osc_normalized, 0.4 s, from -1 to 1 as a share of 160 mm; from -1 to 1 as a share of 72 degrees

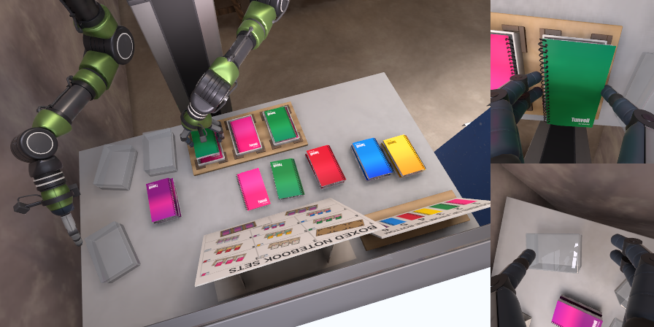R 468 -421 160, 30 -29 -91, -91 -37 -19, 102, tips 0 -60 146, 12 59 147, -12 59 146. L 274 -27 70, 6 1 -100, -2 -100 -2, 78, tips 0 47 146, 12 -48 147, -12 -48 147. Base. Camera 755 26 881, -40 6 -91, 27 96 -6

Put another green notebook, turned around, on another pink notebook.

[0.000, 0.000, 0.000, 0.000, 0.000, 0.000, -0.62, 0.000, 0.000, 0.000, 0.000, 0.000, 0.000, 0.000, 0.000, 0.000, -0.002, 0.004, -0.048, -0.006, 0.009, 0.001, 0.00, 0.000, 0.000, 0.000, 0.000, 0.000, 0.000, 0.000, 0.000, 0.000, 0.000, 0.000, 0.000]
